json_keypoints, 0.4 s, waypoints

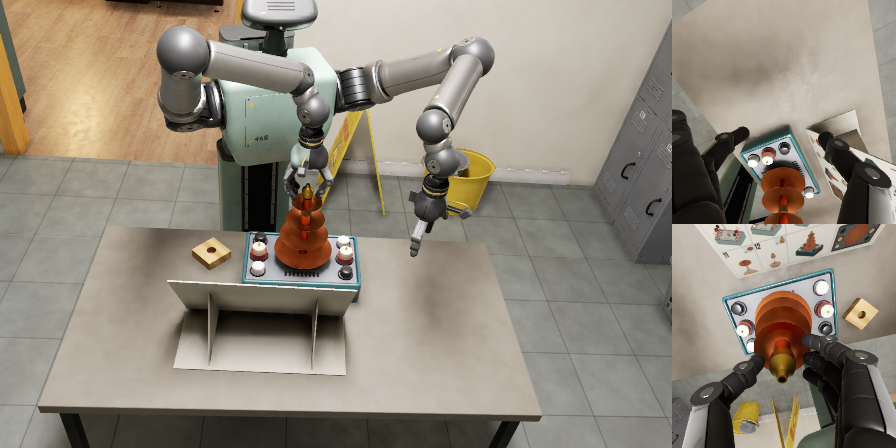R 300 18 309, 0 0 -100, -48 -88 0, 43, tips 0 -32 145, 23 29 146, 0 30 147, -23 29 147. L 521 241 283, 0 0 -100, 66 -75 0, 80, tips 0 50 145, 23 -103 129, 0 -48 146, -23 -103 129. Base. Camera 1428 -445 1245, -68 34 -65, 37 93 9
{"right": {"points": [300.6, 17.3, 429.1, 315.7, 45.3, 309.1, 285.2, -10.3, 309.1], "thumb": [0.0, -31.6, 144.9], "index": [23.0, 29.0, 146.5], "middle": [0.0, 29.6, 146.5], "ring": [-23.0, 29.2, 146.8]}, "left": {"points": [521.2, 241.5, 402.8, 553.6, 203.7, 282.8, 488.0, 278.7, 282.8], "thumb": [0.0, 49.6, 145.2], "index": [23.0, -102.5, 129.3], "middle": [0.0, -47.8, 146.4], "ring": [-23.0, -103.1, 128.6]}, "base": [0.0, 0.0, 0.000]}

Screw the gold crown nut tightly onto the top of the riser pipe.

{"right": {"points": [301.6, 17.6, 429.3, 289.1, 46.1, 309.3, 313.4, -11.7, 309.4], "thumb": [0.0, -31.6, 145.0], "index": [23.0, 28.6, 146.5], "middle": [0.0, 29.2, 146.5], "ring": [-23.0, 28.6, 146.8]}, "left": {"points": [520.9, 241.5, 402.9, 553.3, 203.7, 282.9, 487.7, 278.6, 282.9], "thumb": [0.0, 48.6, 145.1], "index": [23.0, -102.6, 129.6], "middle": [0.0, -47.5, 146.6], "ring": [-23.0, -103.8, 128.8]}, "base": [-0.2, 0.1, 0.000]}
